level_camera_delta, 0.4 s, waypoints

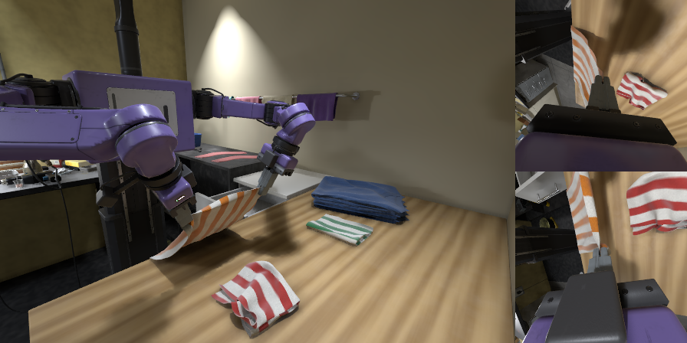R -153 219 444, 6 86 51, 68 34 -65, 2. L 13 219 616, -42 91 5, 67 34 -66, 2. Base. Camera 1230, 0 26 97, 100 -1 0

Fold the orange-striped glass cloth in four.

R518506482495500494502 L518506483495500495498
